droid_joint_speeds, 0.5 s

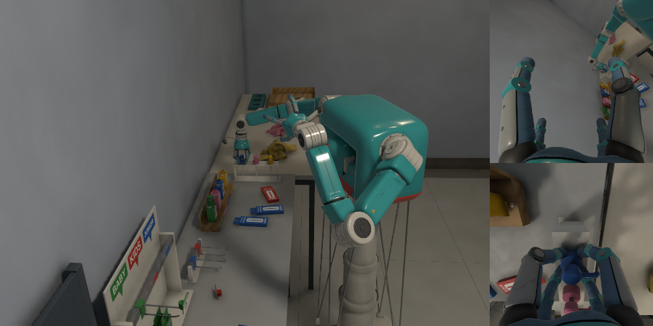R joints 7 73 -14 67 78 -76 140, 336 -685 927, 2 0 -100, -92 -39 -2, 27, tips 0 -20 123, 21 0 123, 0 20 122, -19 0 122. L joints 52 41 -7 125 -74 58 -110, 347 71 1419, 3 -100 -7, -97 -1 -22, 126, tips 0 73 123, 73 0 123, 0 -73 123, -73 0 123. Torso joints 588. Base. Camera 817 1456 1956, -20 -88 -43, -97 25 -5

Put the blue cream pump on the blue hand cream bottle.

[-0.10, 0.33, 0.16, 0.27, 0.24, -0.20, 0.10, 0.91, 0.000, 0.000, 0.000, 0.000, 0.000, 0.000, 0.000, 0.000, 0.000, 0.000, 0.000, 0.000, -0.01, 0.00, 0.00, 0.00, 0.00, 0.00, 0.00, 0.00, 0.000, 0.000, 0.000, 0.000, 0.000, 0.000, 0.000, 0.000, 0.000, 0.000, 0.000, 0.000, 0.001, 0.000, 0.000, 0.000]
